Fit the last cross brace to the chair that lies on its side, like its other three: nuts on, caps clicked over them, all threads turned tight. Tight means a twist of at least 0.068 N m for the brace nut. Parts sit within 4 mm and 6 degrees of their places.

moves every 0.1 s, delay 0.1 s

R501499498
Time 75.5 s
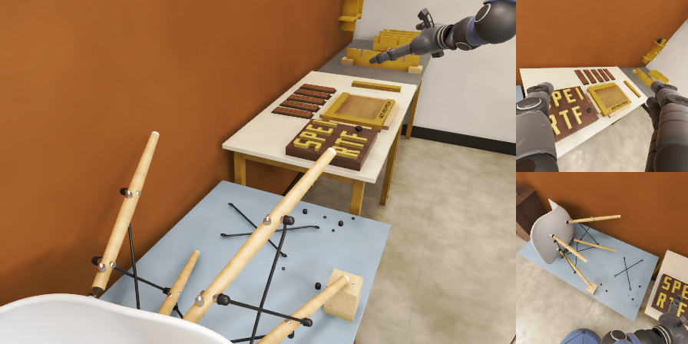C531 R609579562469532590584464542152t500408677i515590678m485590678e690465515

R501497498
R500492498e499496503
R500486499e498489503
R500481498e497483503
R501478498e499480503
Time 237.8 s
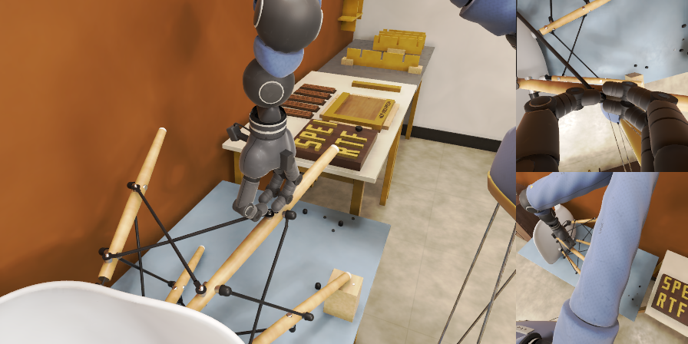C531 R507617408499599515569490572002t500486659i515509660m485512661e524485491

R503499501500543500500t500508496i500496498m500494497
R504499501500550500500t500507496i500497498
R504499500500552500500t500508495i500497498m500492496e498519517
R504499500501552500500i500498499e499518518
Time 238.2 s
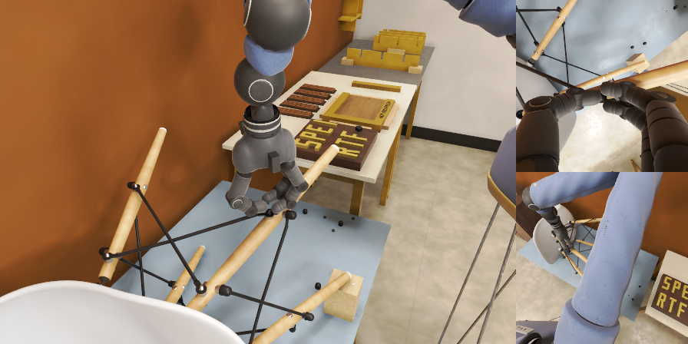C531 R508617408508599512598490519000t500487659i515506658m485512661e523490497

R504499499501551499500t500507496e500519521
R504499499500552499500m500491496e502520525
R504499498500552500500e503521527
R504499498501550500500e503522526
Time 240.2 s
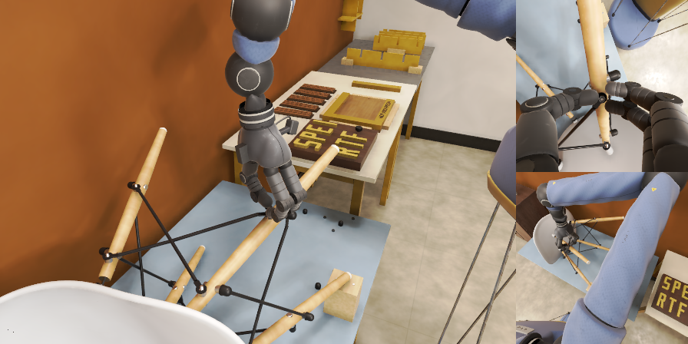C531 R509617408515599500573489433009t500483659i515514660m485515661e524498506

R499499500500461501500t500505500i500495500m500494500e499480477
R500498499500477500500t500505500i500495500e503476482
R501499499500491500500t500504500i500494500m500498500
R501499500500501500500t500500499i500499499m500498498
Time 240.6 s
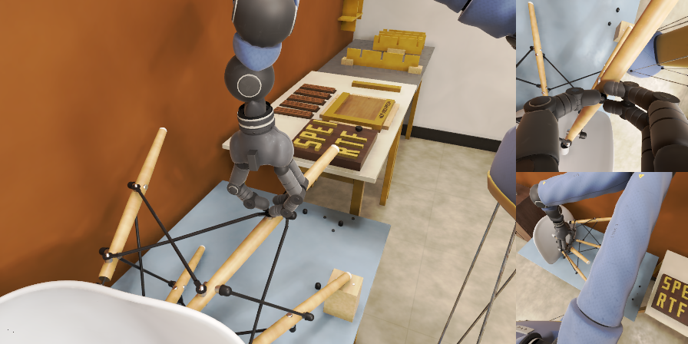C531 R509617408513599507596489473001t500487659i515510660m485512661e524489499

R502499500500518500500t500503497i500499498m500496497e501506509
R503499499501537500500t500505495i500498497m500494496
R504499498501548500500t500506496i500496498m500493496
R504499498500551500500t500507496m500492496e504521528
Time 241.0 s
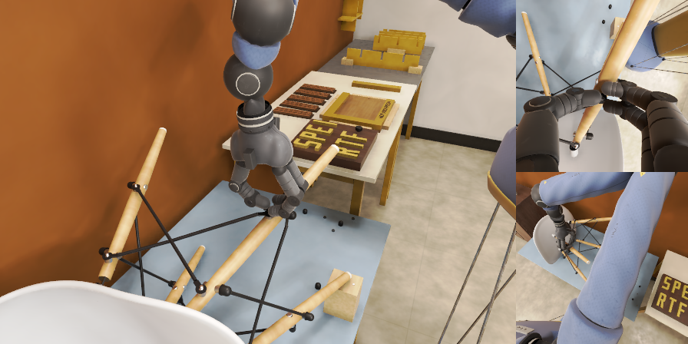C531 R509617408515599503581489442000t500487658i515507658m485513661e525494505

R503499497500549500500e505518526
R503499497500549500500m500491496
R503499496500549500500i500499500e506517523
R502499497500540500500t500504498m500495498e505513517
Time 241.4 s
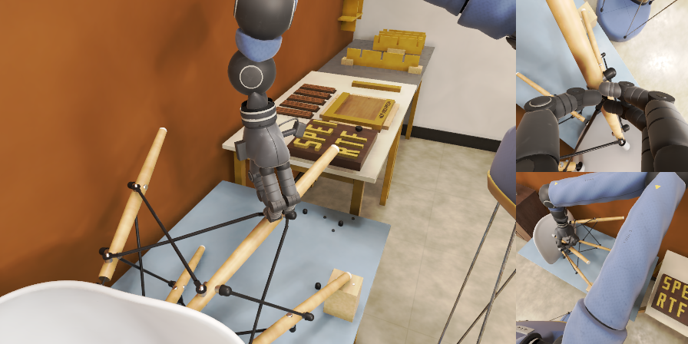C531 R510617407513599492523489403000t500488658i515505657m485513661e527501515

R501499498500522500500t500501500i500501500m500499500
R501499498500508500500t500498500i500502500m500501500
Rt500497500i500504500m500503500
R501499499t500496500i500504500m500504500
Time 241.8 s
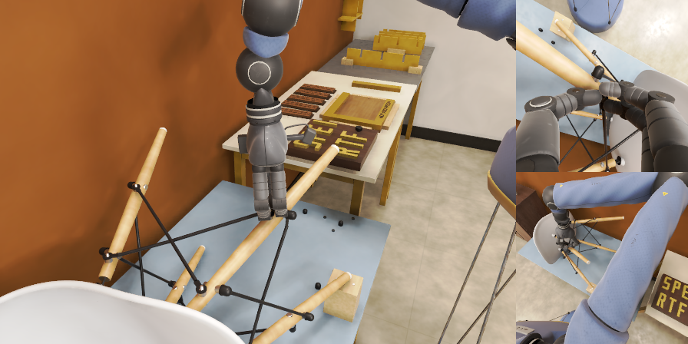C531 R510617407510599489493489401000t500487659i515506657m485513661e528502517

Ri500507501m500502499
Ri500506502m500500499
R502499500500491500500i500505502m500499499
R501499500500473500500
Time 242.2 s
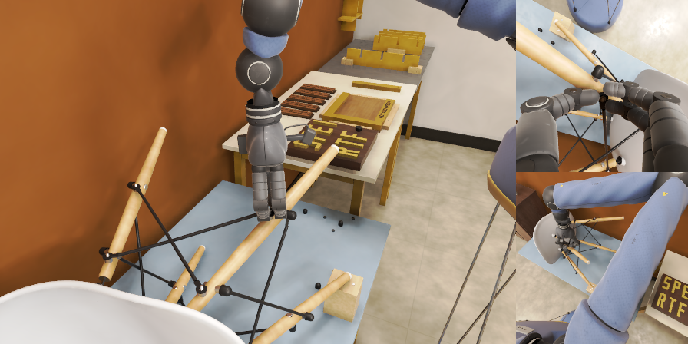C531 R510617407510599489495489401008t500484659i515512659m485516660e528502517

R500499500500459500500e495488482
R500498500500453500500i500501501
R499498501500451500500
R499498501500451501500e495485474
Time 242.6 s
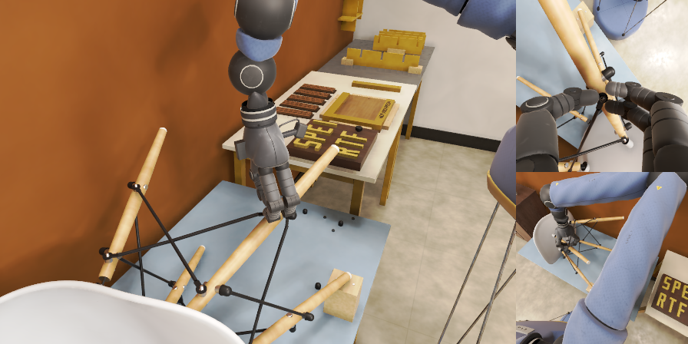C531 R510617408515599496551489414008t500484659i515514660m485515660e525497509

R498499501500451501500
R499499500500450500500e497481473
R499499499501448500500
R498498498500448501500
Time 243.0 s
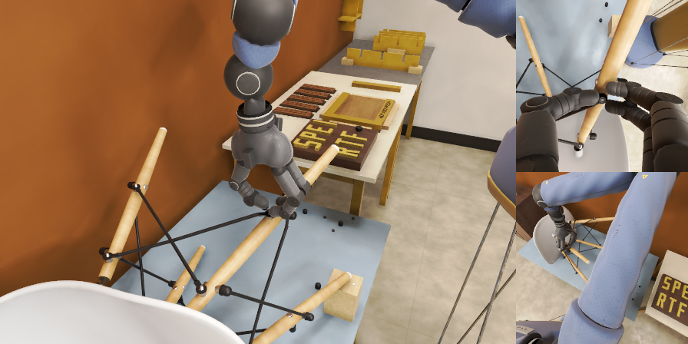C531 R509617409514599506595489469009t500484659i515514660m485515660e524488498

R498498498500447501500e501482478
R499499499500455500500t500505500i500495500m500495500
R500499499500470500500
R501499499500486500500t500504500i500495500m500495500
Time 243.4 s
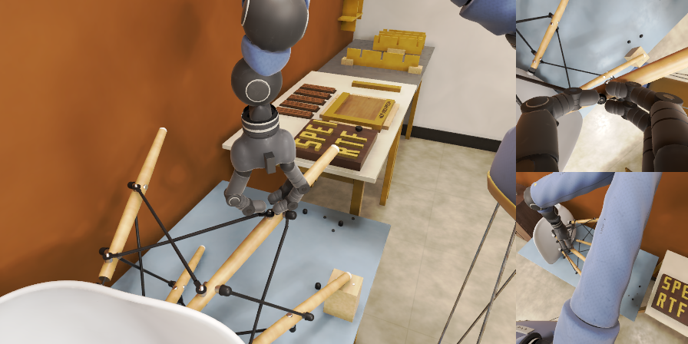C531 R507617408506599513593489536004t500486658i515512660m485513660e525482491

Rt500499500i500499500m500499500
R502500499500511500500t500502498i500499499m500498498
R503500500500532500500t500505497i500497498m500496497e498511510
R503500501501543500500t500507496i500496497m500494496
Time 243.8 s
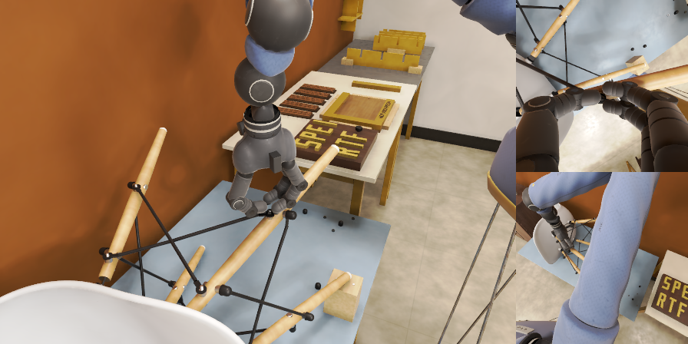C531 R507617408507599513594490533002t500487658i515509660m485512661e525484492

R503499500501535500500
R503499499500523500500i500497498m500492496
R503499499500518500500
R503499499500517500500i500499500
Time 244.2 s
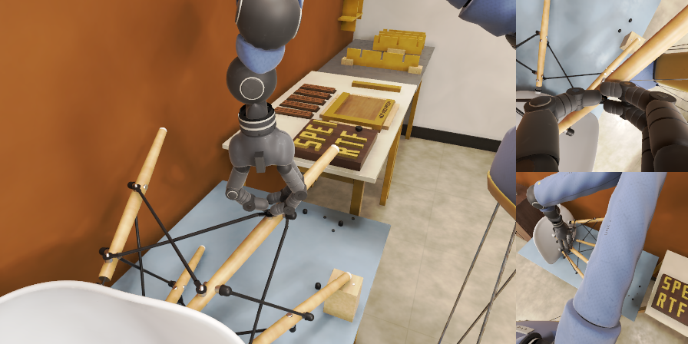C531 R508617409512599509599489487000t500488658i515505657m485513660e524488497

R503499499500517500500t500506496
R503499499500518500500e501506510
R503499499500528500500
R504499498501541500500
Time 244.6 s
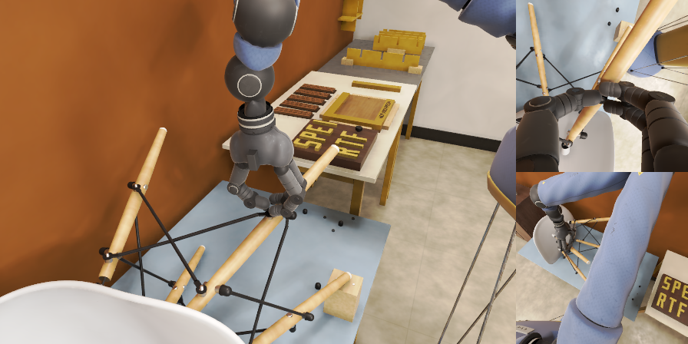C531 R509617408514599504589489455000t500488658i515505657m485513661e525491502

R504499498501548500500e502521525
R503499498500550500500e505519526
R503499497500549500500
R503499497500547500500e505518523
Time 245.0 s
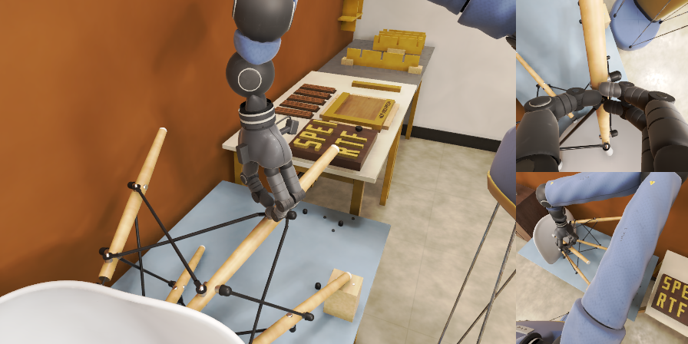C531 R510617408514599496545490411000t500488658i515505657m485513661e526499512

R502499497500545500500t500505497i500499500m500493496
R501499497500531500500t500502499m500497499
R501499498500514500500t500499500i500501500m500501500
Rt500497500i500503500m500502500
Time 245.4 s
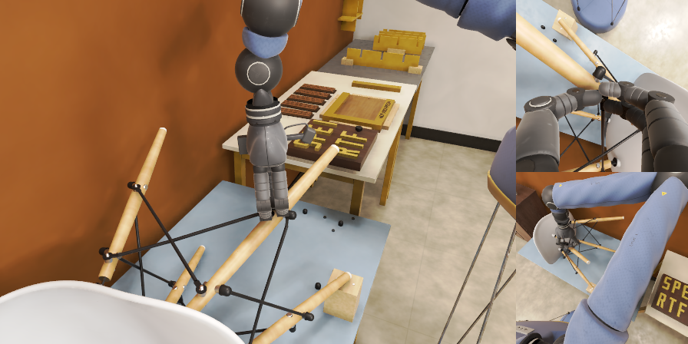C531 R510617407510599489495490401000t500488658i515504657m485513661e527503517

Rt500496500i500504500m500504500
R501499499i500507501m500502500
Ri500507502m500500499
R501499499500498500500
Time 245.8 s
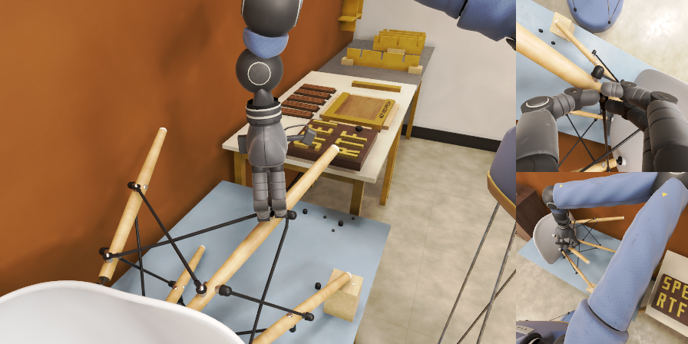C531 R510618407510599489493490401006t500484658i515510658m485516661e527503517

R501499500500482500500i500503502e499494495
R501499501500464500500i500502501
R500498500500454500500
R499499500500452500500e495485479
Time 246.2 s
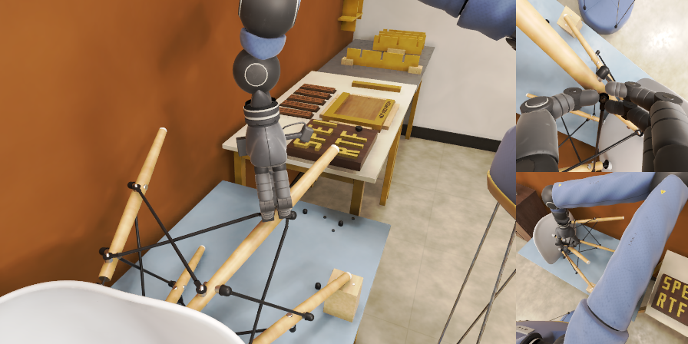C531 R510617407514599494535489407008t500484658i515514660m485515660e526499512

R499499501500452500500
R498498501500451501500e496482475
R499499501500450500500
R499498500500449500500e498480474
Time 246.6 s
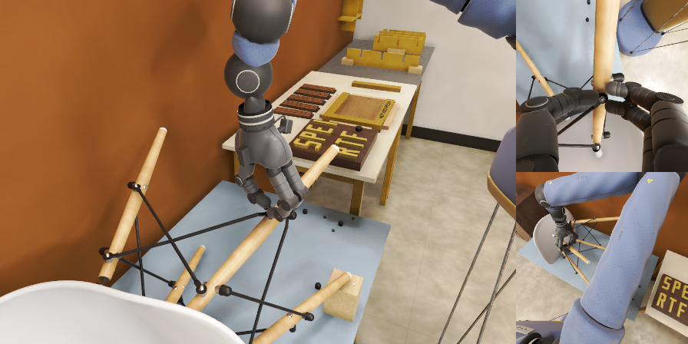C531 R509618408515599503583489445008t500484658i515514660m485515660e524492502

R498499499500448500500
R498499498500448501500
R499499498500450501500t500503500i500497500m500497500e501483480
R500498498500462501500t500505500i500495500m500495500
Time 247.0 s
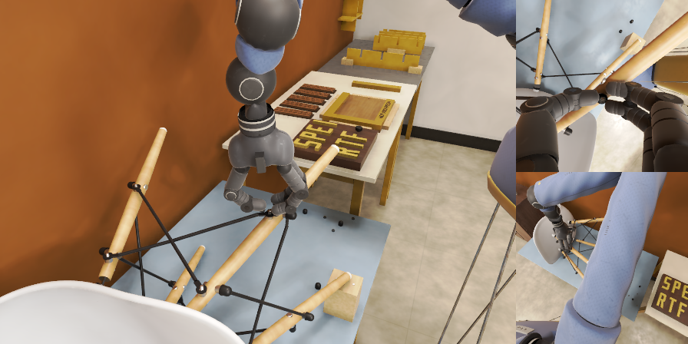C531 R508618408509599512598489516008t500484658i515514660m485515660e524484492

R500498498500478500500t500504501m500495500
Rt500499500i500495500m500495500
R501500499500502500500t500500499i500500499m500499499
R502500500500522500500t500503498i500499499m500497497
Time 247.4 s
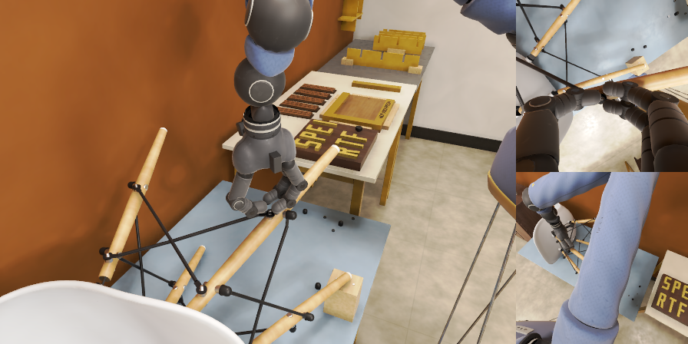C531 R507617408505599514590489543001t500487658i515509660m485512661e525482490

R503500500500542500500t500506497i500498498m500495496
R504499501501551500500t500506497i500496498m500493496e498519521
R504499500501552500500t500506497e500518522
R505499499501551500500m500492496e501519526
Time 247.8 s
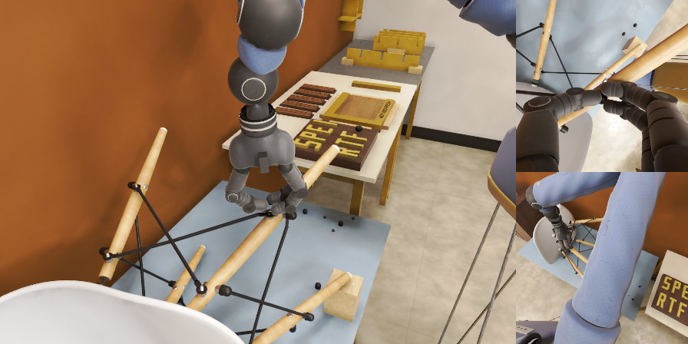C531 R508617409512599509599490487000t500488658i515507658m485513661e524488498

R505499498500552500500m500491496e502522528
R504499498500551500500t500506497i500499500e503521528
R504499497500550500500e504521527
R503499497500549500500e505519525
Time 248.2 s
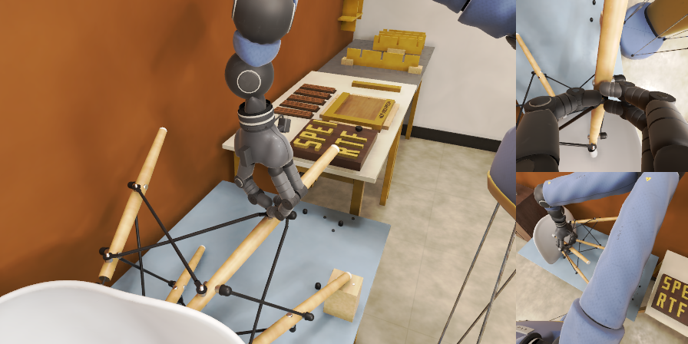C531 R510617408514599499564490424000t500488658i515505657m485513661e526496509

R503499496500549500500
R502499497500542499500t500504498m500494497
R502500498500525499500t500501500m500499500
R501499498500509500500t500498500i500501500m500501500
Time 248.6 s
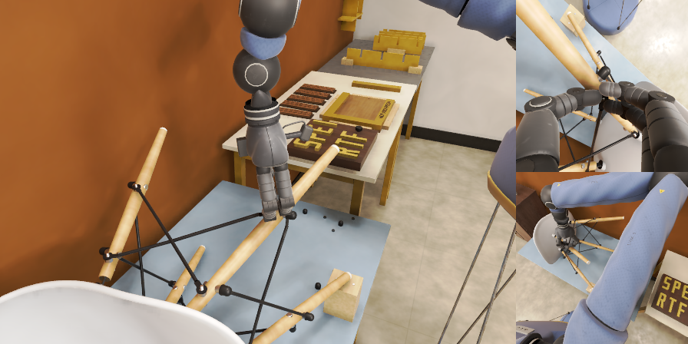C531 R510617407511599490504489401000t500489658i515505657m485514661e527502516

Rt500497500i500503500m500502500
R501499499t500496500i500504500m500504500
Ri500507501m500501499
Rt500498500i500506502
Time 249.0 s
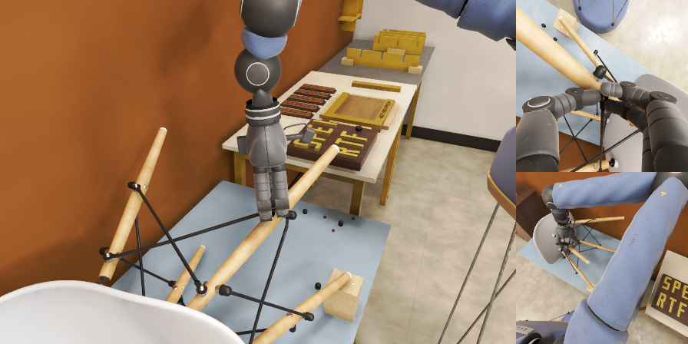C531 R510618407511599490502489401004t500485658i515508657m485516661e527503517

R501499499500493500500i500505502
R501499500500475500500i500503502e497493489
R500499500500459500500
R499498500500452500500e495483478
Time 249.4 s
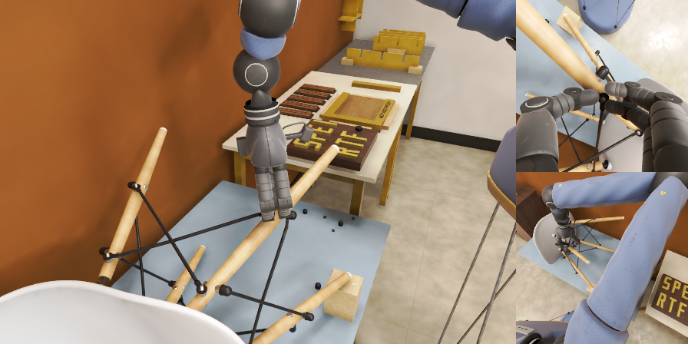C531 R510618408513599492526489404008t500484658i515514660m485515660e526500513

R499499501500451500500i500501500
R498498501500450501500e496481475
R499499501500450500500
R499498500500449500500
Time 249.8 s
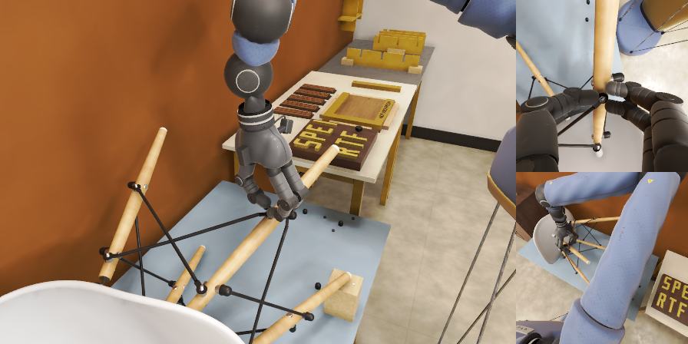C531 R509618408515599502582489444009t500484658i515515660m485515660e524492503

R498499499500447501500e498483473
R498499498500447501500
R499498497500450500500t500503500i500497500m500496500e501482478
R500499498500462500500t500505500i500495500m500495500
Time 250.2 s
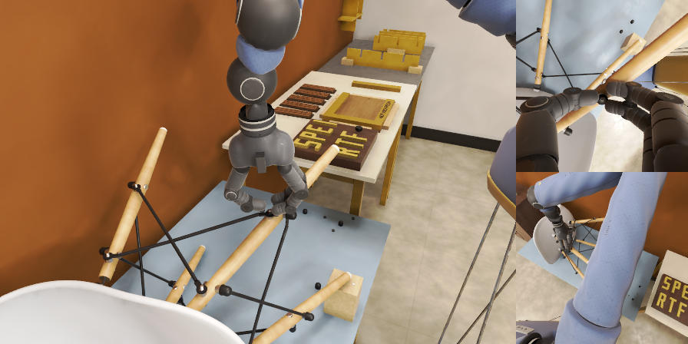C531 R508618409509599512598489517008t500484658i515515660m485515660e524484492

R500499498500479501500m500495500
Rt500499500i500495500m500499499
R501500500500502500500t500500499i500500499m500498499
R502500500500521500500t500502498i500499498m500496497
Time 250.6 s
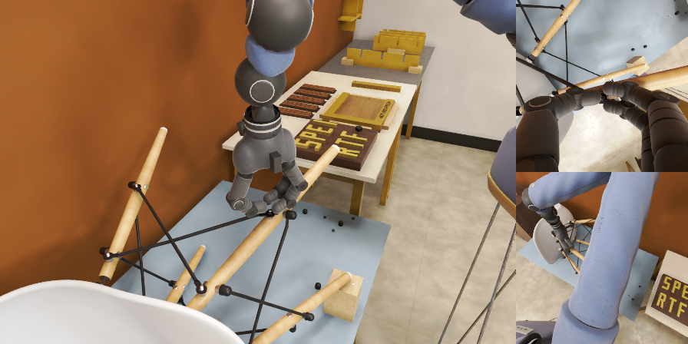C531 R507617408505599514590490543002t500487658i515509660m485513661e525482491

R503500500501541500500t500505498i500497498m500494497e497516515
R504499500501551500500t500506497i500496498m500493496
R504499500500553500500m500492496e500519524
R504499499500552500500t500506497e501520527
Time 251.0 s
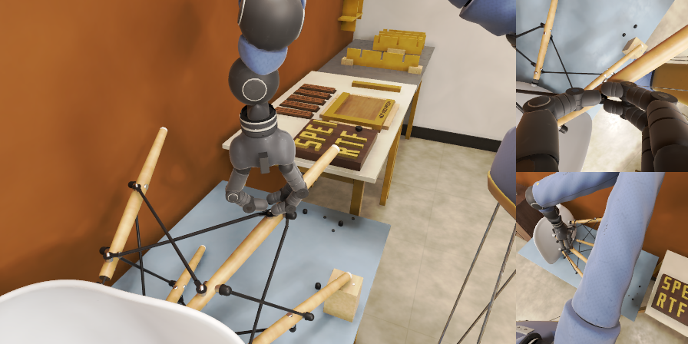C531 R508618409511599509599490487000t500488658i515506657m485513661e524489498

R505499498500551500500i500499500m500491496e502521527
R505499498500551499500i500499500e503523528
R504499497500550499500e504521527
R504499497500550500500e505519525
